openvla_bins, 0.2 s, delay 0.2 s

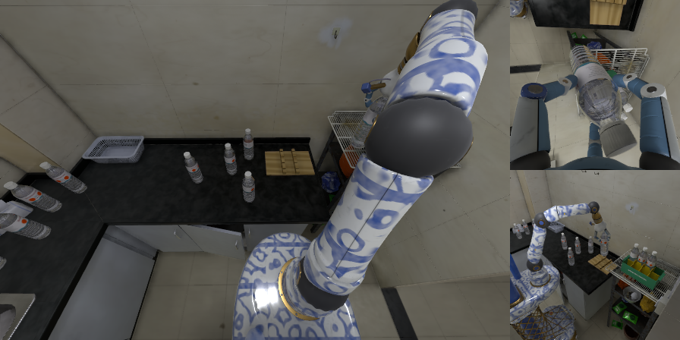R 411 -197 564, 15 34 93, 42 -87 25, 57, tips 0 -37 146, 33 18 146, -30 18 146. Base. Head 0 52. Camera 850, 0 -62 -78

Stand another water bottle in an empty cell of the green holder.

128 128 128 128 128 128 75 128 128 128 128 128 128 128 128 128 137 84 128 128 128
